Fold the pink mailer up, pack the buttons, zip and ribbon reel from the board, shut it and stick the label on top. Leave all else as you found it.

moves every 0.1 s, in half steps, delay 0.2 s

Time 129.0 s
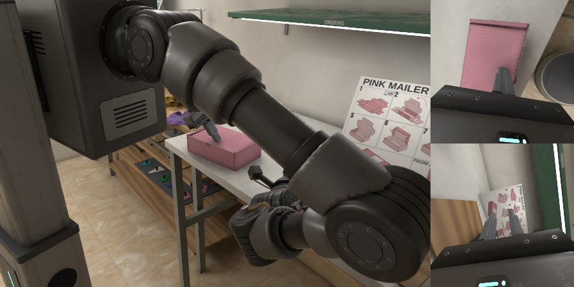C525 R559595419556501583502400501027e543554321 L501613501549587497436534432000e427540549

R549520388e484460467
R538520409e482476475
R524514444e485488483
R512508473e489498491
Re494504496
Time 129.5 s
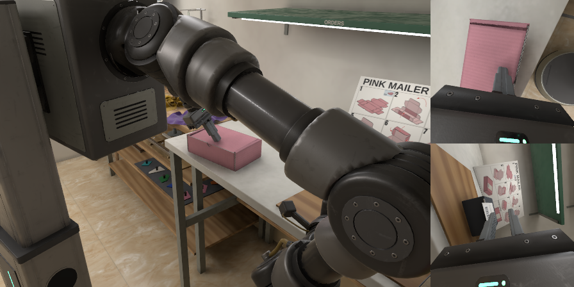C525 R570599394560500580500400500027e540545315 L501613501549587497436534432000e427540549

hold
hold
R504528506e477526492
R511554513498502500497e457552487
R524556526e462558495
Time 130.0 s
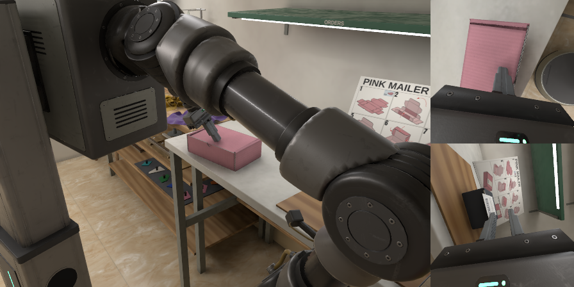C525 R572600391560500580500400499027e539545313 L501613501549587497436534432000e427540549

R533540538
R535520544 L500502500
R529508538
R518502523
hold
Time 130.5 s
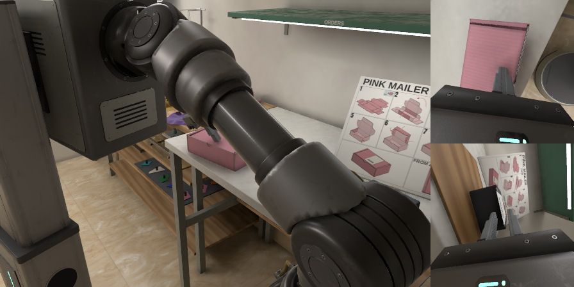C525 R577610398561500579500400500024e533557313 L501613501549587497436534431000e427540549

hold
R500498500500500500476
hold
R500500500
hold
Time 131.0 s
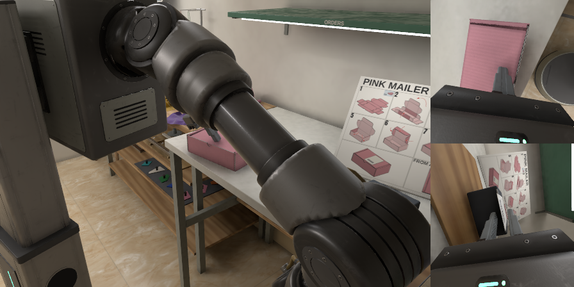C525 R580610401561500579500400500020e534557314 L501613501549587497436534432000e427540549

hold
hold
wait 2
R498488500 L500482500e506476502
R498468502 L500464506500500502500e505462508
R494430506 L498456534494500504500
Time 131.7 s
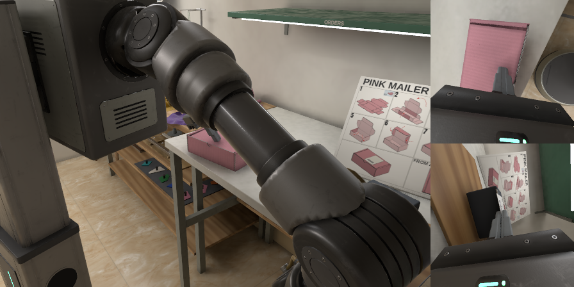C525 R580610401561500579500400500000e533558314 L501613501549587497436534432000e427540549

R485404515500498500500 L494466565490500507500
R461416549500496500500 L494470587486500507500
R439452582498494500500 L492476587484502507500
R425480599498494502500 L495478573488502507500
R419492602500492502500 L497482550492502505500
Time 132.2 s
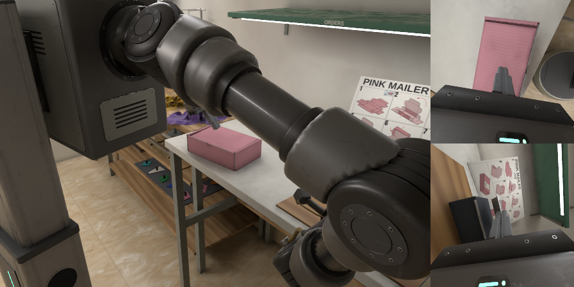C525 R575594407560501580500400501000e540546315 L500605513545589491434526429000e418531555

R417498602500490502500 L498488526496500502500
R417500604498490500500
R417500606498490500500e455608543
R417502608498490502500e454612555 L500502502
R417500608498490502500e448612568
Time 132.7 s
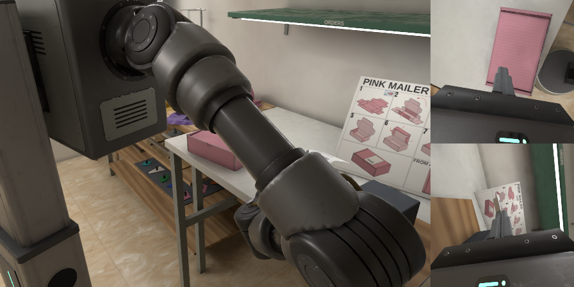C525 R555592431555503583502400502000e529570320 L499602522543589486433521429000e414529556

R417500606498490502500e441610578
R415500606498490502500e436604589
R415502606498492502500e432598599
R417508606496492502500
R417516606496490502500
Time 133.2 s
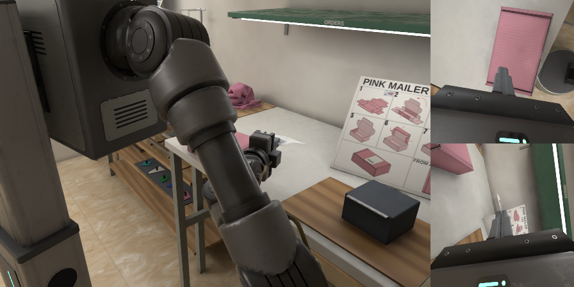C525 R535592457549505587503400504000e514596339 L499602523543589486433521429000e414530556

R419526604494490504500
R421534602494492504500
R420536598494492504500
R424536595494492504500
R439528576494494504500e461518575
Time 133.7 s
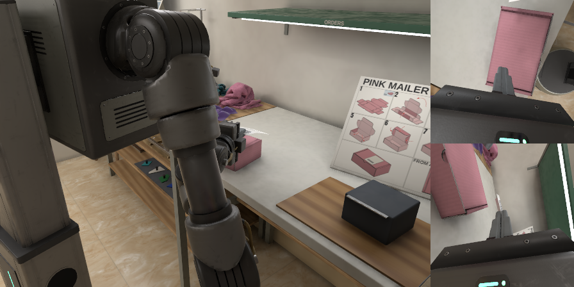C525 R517597480543509590505400508000e500609360 L499602523543589486433521429000e414530556

R457520553494496502500e475510552
R478510526
hold
hold
hold
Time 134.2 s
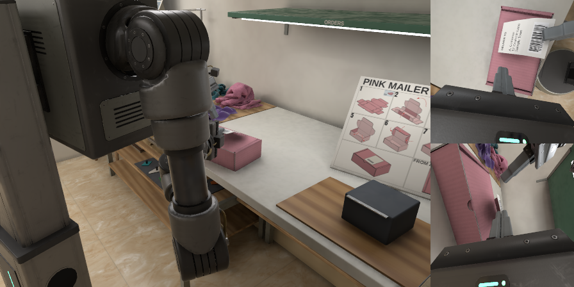C525 R503603497540514591507401512000e490614376 L499602523543589486433521429000e414530556

hold
hold
hold
R502500500
hold
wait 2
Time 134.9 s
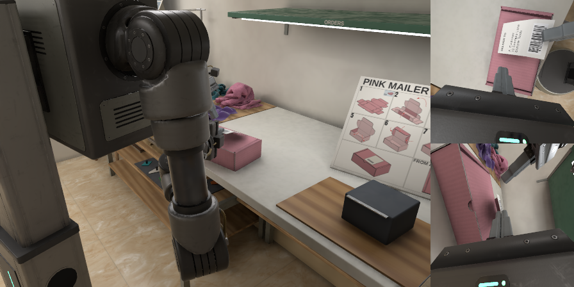C525 R504603497539514591507401512000e490614376 L499602523543589486433521429000e414530556

R498516500498500502500 L527506484
R498530500496500504500 L554510466
R498534500 L569516455e574508465
R502526500 L567522457e570510463
R500514500 L546536471e548520471
R498504500500500500512 L525548484
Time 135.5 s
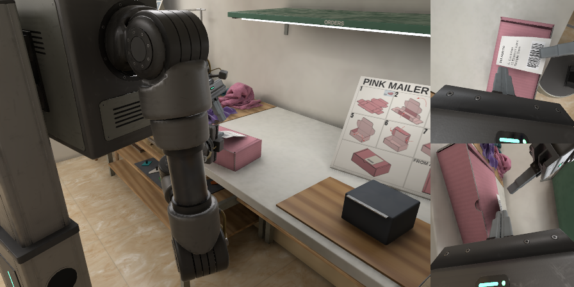C525 R503608497539516591509401514000e490613375 L509604517542589486433521429000e427531551

L508544497
R498496500 L502532500
R495494492 L500516500500500500500
R489494481
R475494458
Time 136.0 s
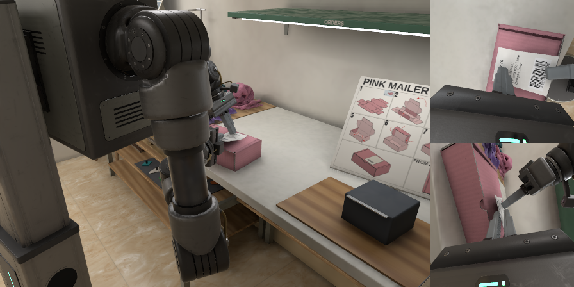C525 R503609497539516591509401514012e490614375 L514613514543589486433521429000e430536548

R464486436498500500508 L501506508
R464458436 L501496512
R477434457500500500512 L494482498
R480424465 L480480471
R475428458500500500508 L464488446
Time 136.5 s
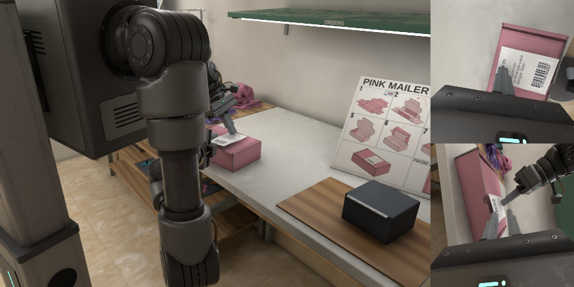C525 R497603486539517591509401514027e482613366 L514612513542589485433520429000e430536548

R475440456 L471508452
R479454461 L484520475
R489476479 L498524494
L502516502
L502494502
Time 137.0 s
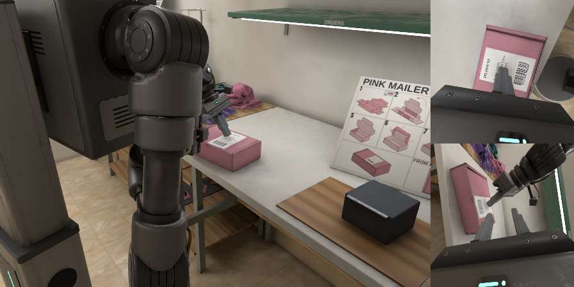C525 R492589477539517591509401514040e470611362 L509612505543589486433521429000e429538548

L498480496
L480476471e500482504
L460488449e500492502
L465508454
L485524479
